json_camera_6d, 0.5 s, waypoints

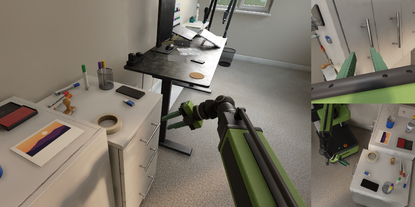R 52 85 810, -77 31 56, 52 81 27, 37. Camera 1223, 6 -83 -55
{"arm": {"position": [0.052, 0.085, 0.810], "rotation": [0.370, -0.497, 0.785, 0.523, 0.810, 0.265], "gripper": 0.037}}

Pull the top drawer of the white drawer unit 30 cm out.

{"arm": {"position": [0.049, 0.136, 0.843], "rotation": [0.370, -0.497, 0.785, 0.512, 0.814, 0.274], "gripper": 0.037}}
